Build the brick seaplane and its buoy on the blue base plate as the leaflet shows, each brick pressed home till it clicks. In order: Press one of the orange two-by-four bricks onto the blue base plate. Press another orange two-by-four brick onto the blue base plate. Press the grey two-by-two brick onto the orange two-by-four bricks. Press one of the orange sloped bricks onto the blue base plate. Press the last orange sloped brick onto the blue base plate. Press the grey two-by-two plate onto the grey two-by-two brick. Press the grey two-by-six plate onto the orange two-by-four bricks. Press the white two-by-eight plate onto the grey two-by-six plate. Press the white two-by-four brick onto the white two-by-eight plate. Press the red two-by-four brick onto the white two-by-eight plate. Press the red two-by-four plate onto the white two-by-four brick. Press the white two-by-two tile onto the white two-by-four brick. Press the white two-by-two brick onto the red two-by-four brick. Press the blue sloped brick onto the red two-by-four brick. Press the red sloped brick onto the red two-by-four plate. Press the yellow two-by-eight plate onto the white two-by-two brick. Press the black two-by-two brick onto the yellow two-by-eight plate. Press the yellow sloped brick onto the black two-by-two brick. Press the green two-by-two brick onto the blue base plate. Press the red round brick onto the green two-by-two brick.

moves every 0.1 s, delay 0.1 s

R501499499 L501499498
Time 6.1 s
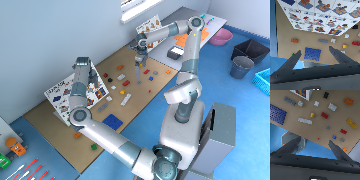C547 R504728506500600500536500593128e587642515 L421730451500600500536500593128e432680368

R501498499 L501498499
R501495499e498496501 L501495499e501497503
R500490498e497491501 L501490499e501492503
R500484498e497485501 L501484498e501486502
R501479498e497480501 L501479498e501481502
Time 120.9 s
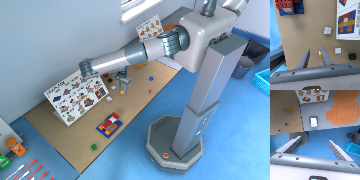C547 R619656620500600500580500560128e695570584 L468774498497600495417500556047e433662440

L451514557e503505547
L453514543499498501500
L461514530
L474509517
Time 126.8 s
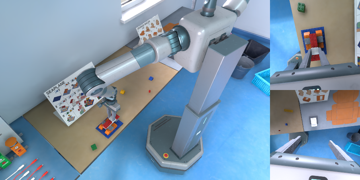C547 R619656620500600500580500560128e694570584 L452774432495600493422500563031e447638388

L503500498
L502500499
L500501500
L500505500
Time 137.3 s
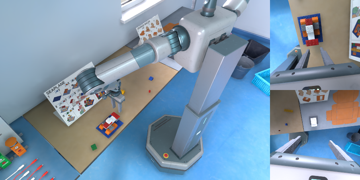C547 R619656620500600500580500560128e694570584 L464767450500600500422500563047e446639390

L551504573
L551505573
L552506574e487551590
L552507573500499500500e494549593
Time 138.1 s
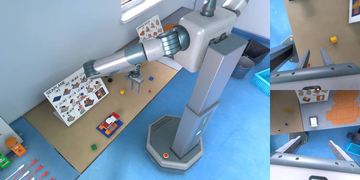C547 R619656620500600500580500560128e694570584 L495772499500600499421500562047e436669444

L552509573501499500500e530533587
L552510573
L551510573
L551512572
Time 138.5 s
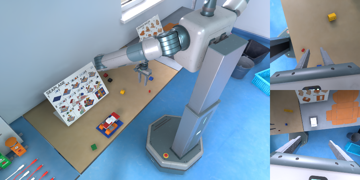C547 R620656620500600500580500560128e695570584 L511775523499600499421500561047e444681473

L549513569
L542515559e543516556
L533514546
L520510528
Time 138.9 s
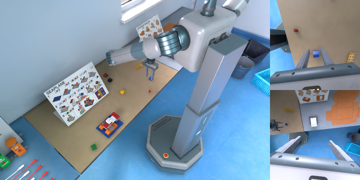C547 R620656620500600500580500560128e695570584 L526780545499600499421500561047e458688496

hold
hold
L501500500
hold
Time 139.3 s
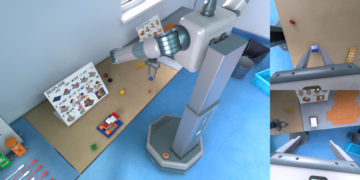C547 R620656620500600500580500560128e695570584 L529782550500600500421500561047e464690502

hold
L500511499500499500500
L501522499
L501523498500499499500
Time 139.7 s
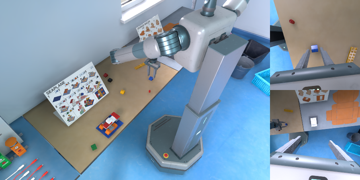C547 R620656620500600499580501560128e695570584 L530784550500600500420500561047e464691502

L500517499
hold
L500503499501500500460
L500500499501500500460
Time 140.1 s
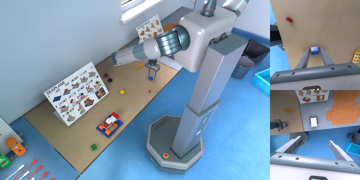C547 R620656620500600500580501560128e695570584 L530789550500600500420500560047e466694501

L500500499500500500460
L500500499500500500490
L500499499500500500490
L500497499500500500490
L498494496
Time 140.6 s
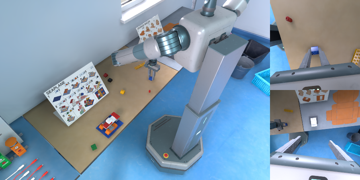C547 R620656620500600500580501560128e695570584 L530789550500600500420500560031e466694501

L489486484
L478480468
L466478451
L458479439e455479448
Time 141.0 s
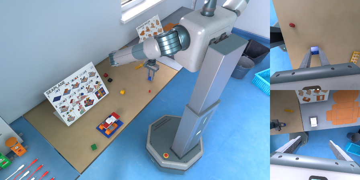C547 R620656620500600499580501560128e695570584 L526785545500600500420500560031e463692498

L454480432e455475440
L453481430500501500500e457472435
L453483429
L453484429
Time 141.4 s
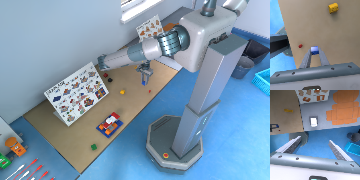C547 R620656620500600499580501560128e695570584 L511779523500600501420500560031e448685479

L453485429
L452485428e475462419
L452486428499500500500
L452487428
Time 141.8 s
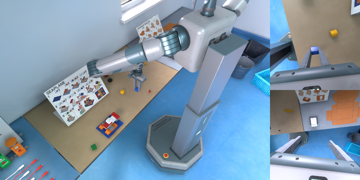C547 R620656620500600499580501560128e695570584 L496774500500600501421500561031e438675453

L452487429
L452488429500501500500
L452488429e508448417
L452489428
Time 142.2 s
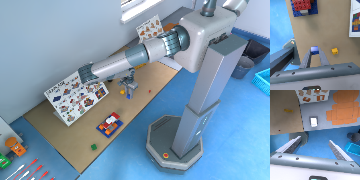C547 R619656620500600499580501560128e695570584 L481770477501600500421500561031e436660424

L452489429
L452490428
L452491428499500501500
L452493428
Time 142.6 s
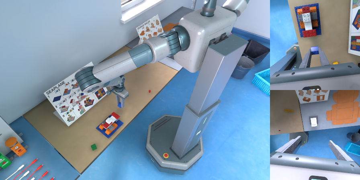C547 R619656620500600500580500560128e695570584 L465767454501600500421500562031e442644398

L451495429
L452497430
L456502437
L464508447500501501500
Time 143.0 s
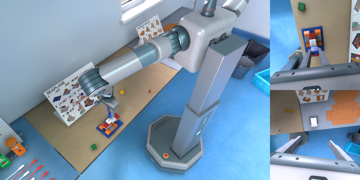C547 R619656620500600500580500560128e694570584 L450766431501600500421501562031e452632382

L476515464
L488519481
L496515492
L499509498
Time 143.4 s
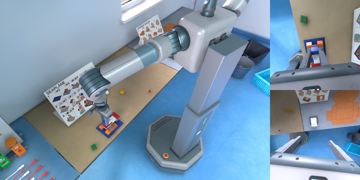C547 R619656620500600500580500560128e694570584 L443771420500600500422500562031e454629379

hold
hold
hold
hold
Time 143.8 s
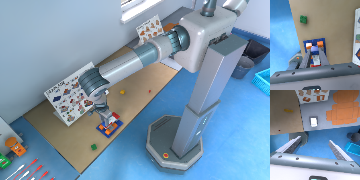C547 R619656620500600500580500560128e694570584 L442772420500600500422500562031e453630380

L503501502501500499500
L505503504
L505504504
L504504503
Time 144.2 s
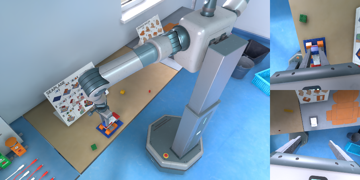C547 R619656620500600500580500560128e694570584 L443773421501600500422500562031e453631381

L502502502
L500501501
L501500501
L502500501
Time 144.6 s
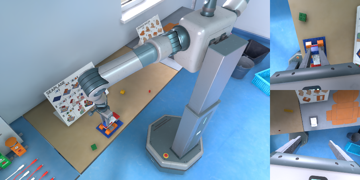C547 R619656620500600500580500560128e694570584 L444774421501600500422500562031e452632382

L503500499
L503500498
L502500498
L501501500
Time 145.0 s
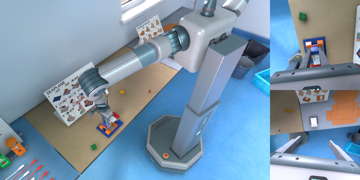C547 R619656620500600500580500560128e694570584 L444774422500600501422500562031e452632382

L500505500
L500509500500501500500
L500510499
hold
hold
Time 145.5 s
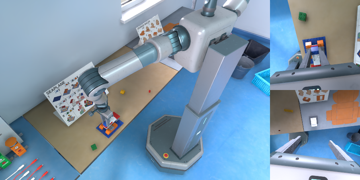C547 R620656620500600500580500560128e694570584 L444775422500600500422500563031e451632383

hold
hold
L500503499
L501500500
L501499500
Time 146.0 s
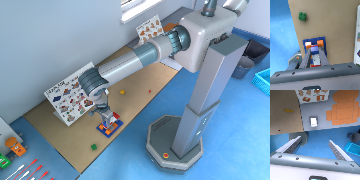C547 R620656620500600499580501560128e694570584 L444775422500600500422500563031e451632383

L501499500500500500510
hold
hold
hold
L501497499
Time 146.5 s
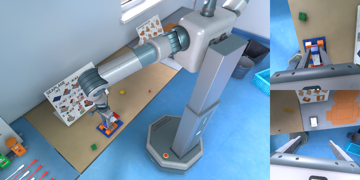C547 R619656620500600500580500560128e694570584 L444775422500600500422500563041e452632382

L500486499
Re499500501 L501476502500500501500e513489484
L504473519500501501500
L510479539
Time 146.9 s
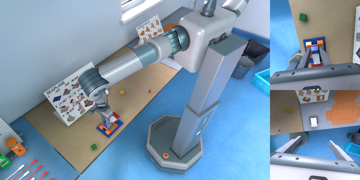C547 R619656620500600500580500560128e694570584 L444772422500600500422500563041e453630380

L516488559
L520495573500502500506
L524499580
L526501582500502500500
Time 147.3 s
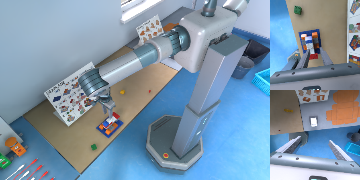C547 R620656619500600500580500560128e694570584 L448767437500600500423500563047e450633384

L528502581
L528503581e471534568
L528504582500502500500
L525505583
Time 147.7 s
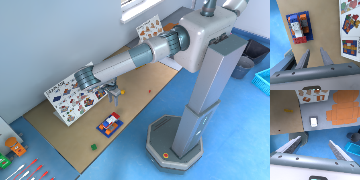C547 R619656620500600500580500560128e694570584 L455767464500600500424500565047e440644402

L522506584500502500500
L518507585501502500500e488529582
L512508585e492523582
L505508585501502500500
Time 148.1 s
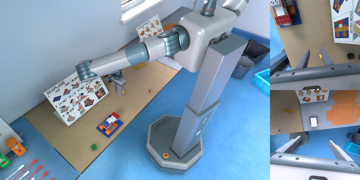C547 R619656620500600500580500560128e694570584 L462770491500600499425500566047e434655427

L495508584
L486509583500502501500
L475509580
L465509577501502501500
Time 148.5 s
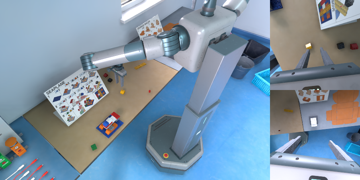C547 R619656620500600500580500560128e695570584 L461773519500600499426500568047e433661452

L455510571501502500500
L447510565e514507554
L441511559
L438511553502501501500
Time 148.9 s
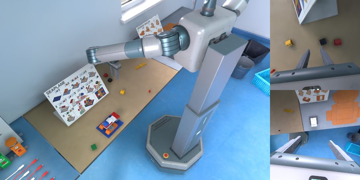C547 R620656620500600500580500560128e695570584 L448777543500600499428501569047e436664472

L443512542
L454512529501501501500
L470508516
hold
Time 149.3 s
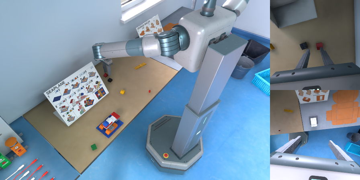C547 R619656620500600500580500560128e695570583 L429781558501600500428501570047e442668486

hold
hold
L499500498
hold
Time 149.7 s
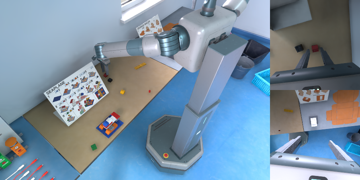C547 R620656620500600500580500560128e695570583 L426782560500600500429500570047e444670489

L500506499500498500500
L500515500500495500500
L500520500501494500500
L500518500
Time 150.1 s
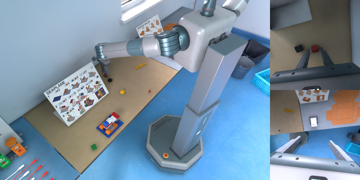C547 R620656620500600500580501560128e695570584 L425784560500600500427500569047e445671490

L500512499
L500505499500499501500
L500501499500500501460
L500500499500500501460
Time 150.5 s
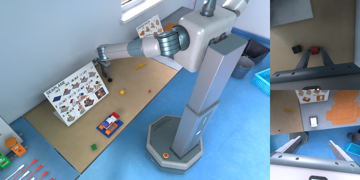C547 R620656620500600500580500560128e695570584 L425789560500600500425500566047e447674491

L500499499500500500468
hold
L501498499
L501496499
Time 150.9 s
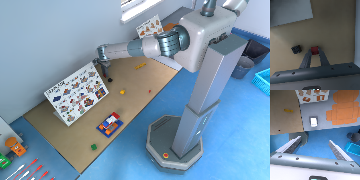C547 R620656620500600500580500560128e695570584 L425789560500600500425500566030e448675492

L507488494
L519477485
L532469474
L545467461
